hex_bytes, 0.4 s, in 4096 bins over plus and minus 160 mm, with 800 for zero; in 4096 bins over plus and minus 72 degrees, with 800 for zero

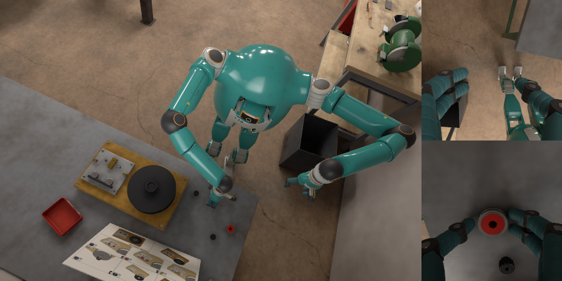R 174 1084 233, 0 100 0, -39 1 -92, 45, tips 0 -31 145, 12 31 147, -12 30 147. L 489 888 236, -1 100 -1, -97 0 25, 62, tips 0 40 146, 12 -39 146, -12 -39 147. Base. Camera 1103, 13 89 43, 99 -14 0

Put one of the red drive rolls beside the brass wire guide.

800800800800800800C708008558018007968018007AD80180080080080080080081E800800800800800800800800800800800800
